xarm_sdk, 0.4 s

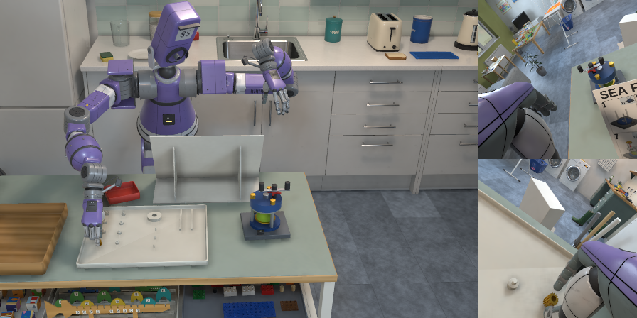R 723 -273 32, 0 0 -100, 99 -12 0, 14, tips 15 26 124, 15 67 126, 6 44 75, -10 40 66. L 362 385 330, 0 0 -100, -94 -34 0, 96, tips 15 12 123, 21 -106 124, 4 -106 125, -13 -107 122. Base. Camera 2340 -69 1169, -87 15 -47, 16 99 2
right.set_servo_cartesian([723.5, -272.6, 31.8, -179.8, 0.2, 83.4])
right.set_gripper_position(125)
right.move_thumb(14.9, 26.2, 124.2)
right.move_index(15.1, 67.0, 125.7)
right.move_middle(6.3, 43.6, 74.7)
right.move_ring(-10.2, 40.3, 66.2)
left.set_servo_cartesian([362.0, 385.2, 329.5, -179.8, -0.1, -69.9])
left.set_gripper_position(850)
left.move_thumb(15.0, 12.0, 123.1)
left.move_index(21.1, -105.7, 124.2)
left.move_middle(4.0, -106.2, 125.3)
left.move_ring(-12.6, -106.9, 121.5)
base.move(0.0, 0.0, 0.0)

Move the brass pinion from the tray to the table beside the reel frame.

right.set_servo_cartesian([723.5, -272.6, 23.8, -179.9, 0.2, 83.3])
right.set_gripper_position(127)
right.move_thumb(14.7, 26.4, 124.5)
right.move_index(14.4, 67.2, 125.0)
right.move_middle(6.2, 43.5, 74.7)
right.move_ring(-10.2, 40.3, 65.5)
left.set_servo_cartesian([362.0, 385.1, 329.6, -179.8, 0.0, -69.9])
base.move(-0.1, 0.0, 0.0)
